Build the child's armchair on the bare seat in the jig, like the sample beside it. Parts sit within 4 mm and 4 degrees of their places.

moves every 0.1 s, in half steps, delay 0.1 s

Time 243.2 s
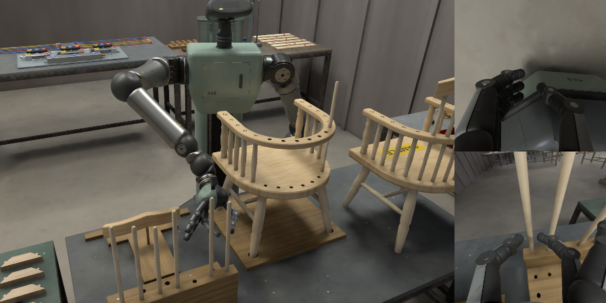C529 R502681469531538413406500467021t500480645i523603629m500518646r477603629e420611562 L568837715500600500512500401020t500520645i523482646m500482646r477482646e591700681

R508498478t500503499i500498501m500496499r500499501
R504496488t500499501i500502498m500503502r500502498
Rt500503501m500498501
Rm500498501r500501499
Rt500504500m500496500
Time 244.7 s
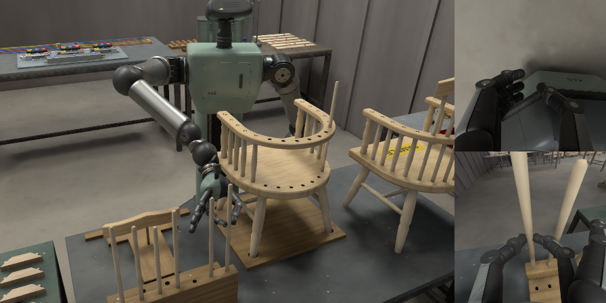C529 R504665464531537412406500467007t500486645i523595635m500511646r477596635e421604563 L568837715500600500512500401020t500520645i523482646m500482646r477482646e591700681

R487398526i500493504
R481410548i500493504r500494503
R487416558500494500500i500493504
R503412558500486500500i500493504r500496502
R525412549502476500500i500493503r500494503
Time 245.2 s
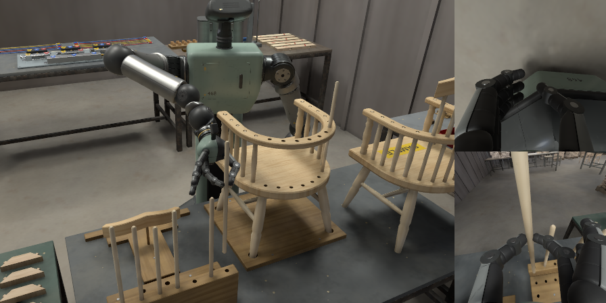C529 R501638472532537413406500465007t500486645i523585642m500511646r477586641e413590570 L568837715500600500512500401020t500520645i523482646m500482646r477482646e591700681

R543410537502470500500
R549412531500470500500
R549412531500468500500r500496502
R551410533500468500500e506470514
R549408531500468500500e512470512
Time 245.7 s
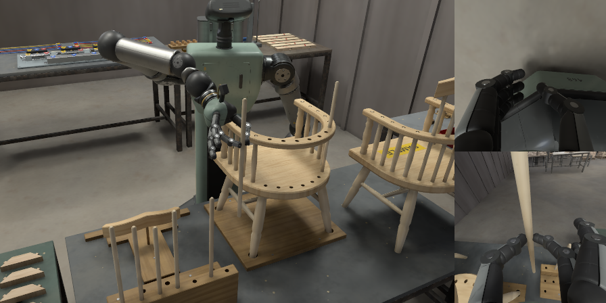C529 R513614483554537425419500442007t500486645i523578645m500511646r477580644e409581576 L568837715500600500512500401020t500520645i523482646m500482646r477482646e591700681

R551408531500468500500e518474510
R549412531500468498500e522478506
R549412531500468498500
R549410531500468500500
R555414535500470500500
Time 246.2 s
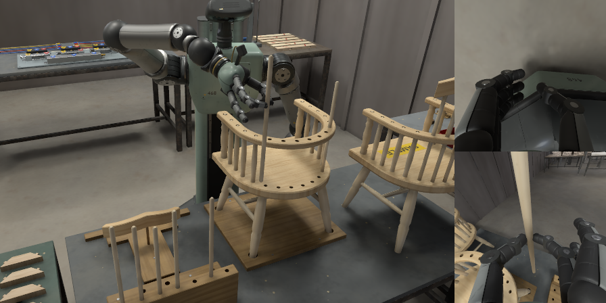C529 R527590492574537444440500420007t500486645i523578645m500511646r477578645e414574579 L568837715500600500512500401020t500520645i523482646m500482646r477482646e591700681

R561422537500470500500
R569436543498472500500
R577450548498476498500
R583470552500482498500
R587486556500486500500
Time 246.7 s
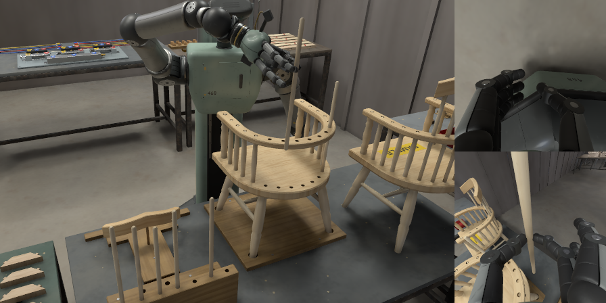C529 R546571503586537466463499407007t500486645i523578645m500511646r477578645e429568579 L568837715500600500512500401020t500520645i523482646m500482646r477482646e591700681

R589496556500488500500
R589498556500488498500
R589502556500490498500
R587502556500490500500
R589502558500490500500
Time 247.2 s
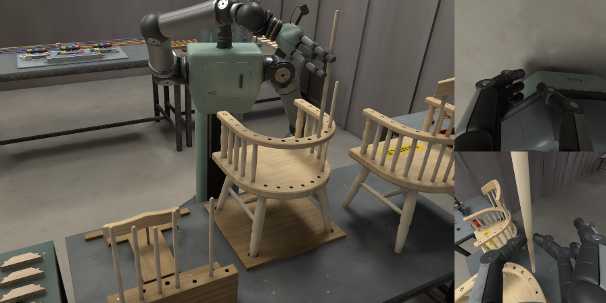C529 R571570518590537477475500403007t500486645i523578645m500511646r477578645e445567579 L568837715500600500512500401020t500520645i523482646m500482646r477482646e591700681

R583500554498490498500
R567500543498492498500
R547500531500494500500
R522498516
R504498508
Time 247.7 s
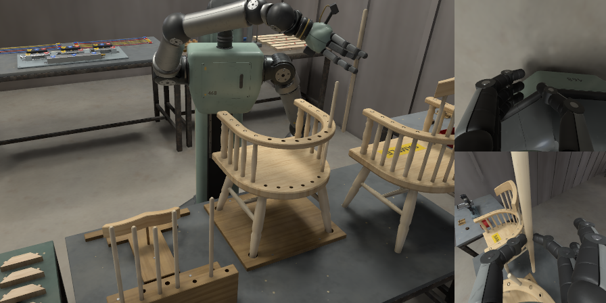C529 R592571531591538484483500401007t500486645i523578645m500511646r477578645e461568581 L568837715500600500512500401020t500520645i523482646m500482646r477482646e591700681

hold
hold
hold
hold
R482498510
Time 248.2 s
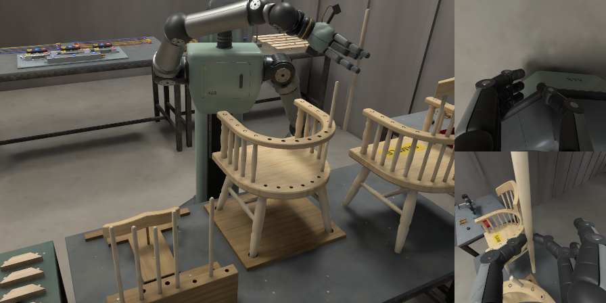C529 R592571532591538484483500401007t500486645i523578645m500511646r477578645e462568581 L568837715500600500512500401020t500520645i523482646m500482646r477482646e591700681

R462498515
R448496519
R446498519
R460504515
R476508512
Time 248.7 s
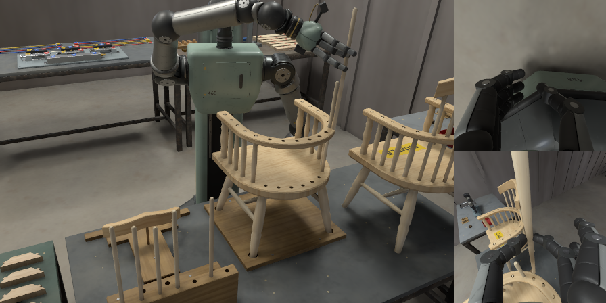C529 R585571534591537484483500401007t500486645i523578645m500511646r477578645e450566580 L568837715500600500512500401020t500520645i523482646m500482646r477482646e591700681

R488510506
R494512502
R496514502
R498512502
R498506502
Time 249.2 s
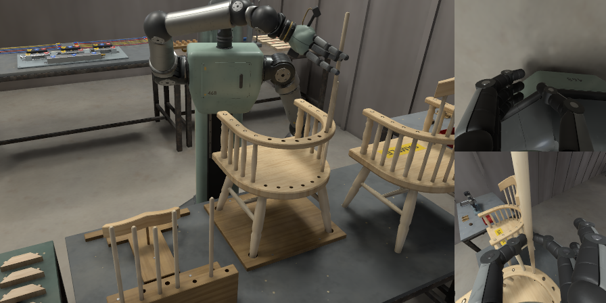C529 R580574536591538484483500401007t500486645i523578645m500511646r477578645e446566579 L568837715500600500512500401020t500520645i523482646m500482646r477482646e591700681

hold
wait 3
R496498504
hold
hold
hold
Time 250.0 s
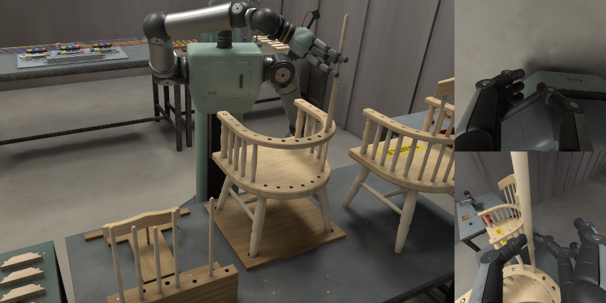C529 R580575536591538484483500401007t500486645i523578645m500511646r477578645e445567579 L568837715500600500512500401020t500520645i523482646m500482646r477482646e591700681

R496514502
R496532502
R498554502
R498572502
R498584502
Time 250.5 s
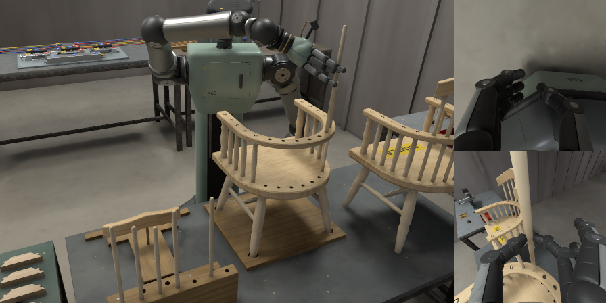C529 R580584536591538484483500401007t500486645i523578645m500511646r477578645e444569577 L568837715500600500512500401020t500520645i523482646m500482646r477482646e591700681

R498590504498500498500
R496586504
R496572504
R498556504
R498538502
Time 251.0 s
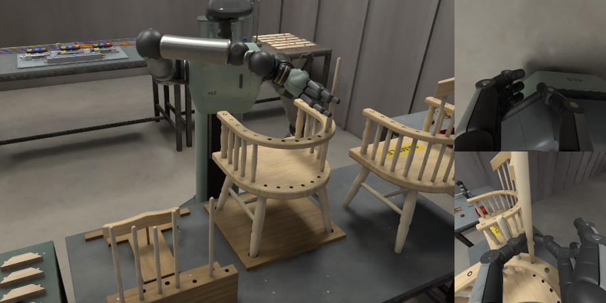C529 R580607536592537484483499401007t500486645i523578645m500511646r477578645e440579570 L568837715500600500512500401020t500520645i523482646m500482646r477482646e591700681

R498518502
hold
hold
R496504504500500498500
R494512504498500496500
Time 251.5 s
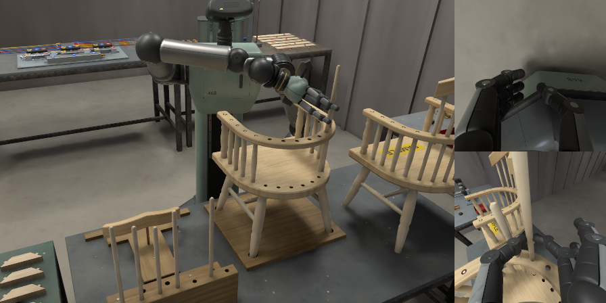C529 R580611536592537484483499401007t500486645i523578645m500511646r477578645e440581569 L568837715500600500512500401020t500520645i523482646m500482646r477482646e591700681

R494518502
R496520500
R498520502
R498518504
R498510502
